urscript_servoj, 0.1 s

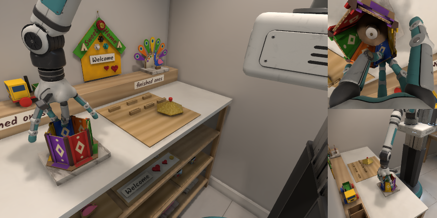R joints -21 65 79 -4 34 37, 646 217 116, 6 -2 -100, 97 -21 6, 6, tips 0 -8 146, 90 -29 145, 8 9 148, -7 10 149, -94 -31 144. Torso joints 885. Base. Camera 138 480 435, 43 -78 -46, -86 -51 6
servoj([-0.3682, 1.1268, 1.3715, -0.0670, 0.5913, 0.6391])
rq_move(246)
set_thumb([0.000, -0.008, 0.146])
set_index([0.090, -0.029, 0.145])
set_middle([0.008, 0.009, 0.148])
set_ring([-0.007, 0.010, 0.149])
set_little([-0.094, -0.031, 0.144])
set_torso([0.885])
set_base([0.000, 0.000, 0.0000])

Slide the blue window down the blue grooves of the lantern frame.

servoj([-0.3686, 1.1276, 1.3698, -0.0664, 0.5921, 0.6390])
rq_move(232)
set_thumb([0.000, -0.015, 0.146])
set_index([0.097, -0.031, 0.141])
set_middle([0.011, 0.014, 0.147])
set_ring([-0.010, 0.014, 0.147])
set_little([-0.099, -0.032, 0.140])
